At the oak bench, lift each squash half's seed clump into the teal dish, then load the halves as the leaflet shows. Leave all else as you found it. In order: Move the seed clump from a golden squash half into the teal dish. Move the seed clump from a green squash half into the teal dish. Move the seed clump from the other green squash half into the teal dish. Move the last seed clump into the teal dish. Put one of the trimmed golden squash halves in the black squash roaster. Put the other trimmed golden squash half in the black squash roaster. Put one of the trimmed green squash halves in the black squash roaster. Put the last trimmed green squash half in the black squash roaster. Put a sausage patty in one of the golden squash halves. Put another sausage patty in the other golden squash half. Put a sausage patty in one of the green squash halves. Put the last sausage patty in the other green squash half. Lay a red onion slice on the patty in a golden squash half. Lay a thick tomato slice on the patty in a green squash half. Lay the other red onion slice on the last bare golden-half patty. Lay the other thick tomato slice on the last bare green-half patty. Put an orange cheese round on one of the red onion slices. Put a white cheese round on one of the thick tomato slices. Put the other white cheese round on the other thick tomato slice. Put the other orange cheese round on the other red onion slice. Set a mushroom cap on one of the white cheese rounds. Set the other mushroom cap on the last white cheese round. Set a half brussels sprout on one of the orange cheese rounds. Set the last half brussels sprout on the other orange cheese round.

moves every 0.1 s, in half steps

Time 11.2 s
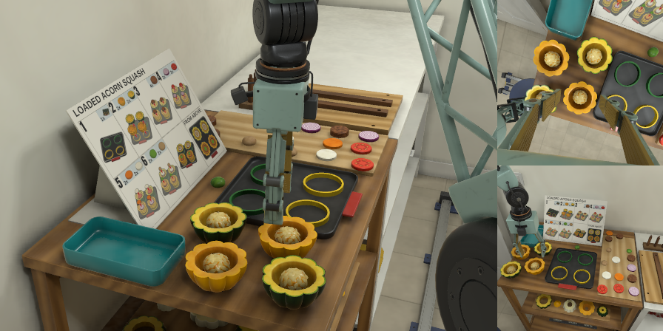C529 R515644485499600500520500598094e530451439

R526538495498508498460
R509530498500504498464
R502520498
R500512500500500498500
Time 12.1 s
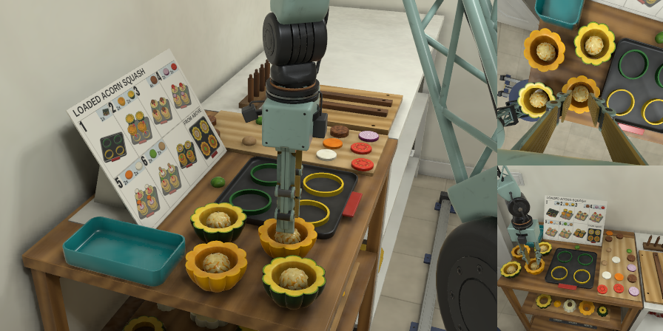C529 R518651484500600500524500597044e530456444

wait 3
R502516502
R501530504
R499532504
R500520500
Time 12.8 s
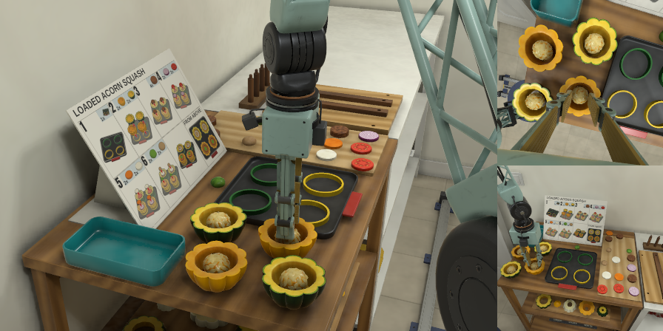C529 R518656485500600500524500597044e529460448

R500508498
R500508500
hold
hold
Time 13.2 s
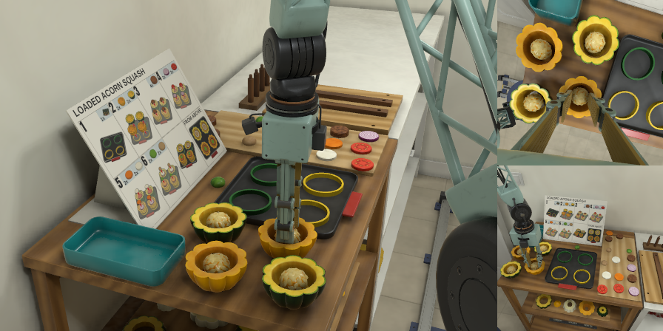C529 R518657485500600500524500597044e528461449

hold
R500500500500500500495
hold
hold
hold
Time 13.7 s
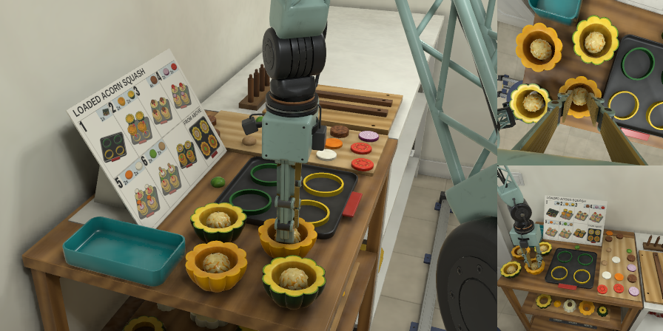C529 R518657485500600500524500597040e528461449

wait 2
R500486500
R500470500
R497450497
R485438495
